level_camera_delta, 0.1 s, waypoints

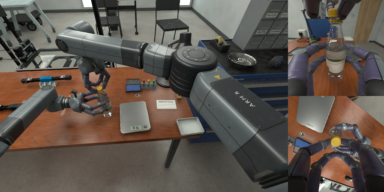R -241 477 532, 0 100 0, -81 0 -59, 24, tips 22 -21 175, 22 22 175, -22 6 174, -22 -6 174. L -226 580 512, 99 9 12, 12 0 -99, 47, tips 22 32 175, 22 -34 175, -22 -35 175, -22 35 175. Camera 696, 0 72 69, 100 0 0

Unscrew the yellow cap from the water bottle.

R492499489500425500486t500530485i502458477m500463474r500538474 L500504498500500500485t500471489i500542483m500543484r500458484
